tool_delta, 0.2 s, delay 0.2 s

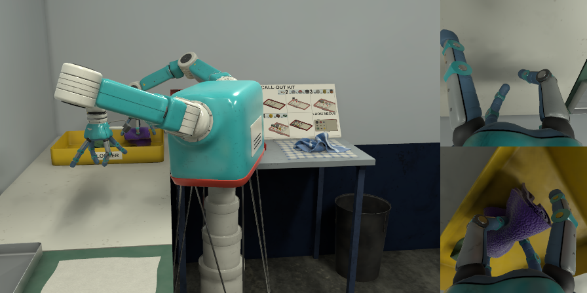R -391 501 2090, 1 100 -4, 11 -4 -99, 15, tips 0 -20 121, 75 0 122, 0 9 118, -76 0 122. L -374 412 1342, 0 100 0, 76 0 -65, 25, tips 0 19 123, 95 0 110, 0 -19 123, -96 0 108. Base. Camera 573, 0 26 97, 100 0 0

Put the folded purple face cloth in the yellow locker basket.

R500528524483500500485t500525485i500500500m500471476r500500500 L500500500500500500499t500500500i502500498m500500499r500500500
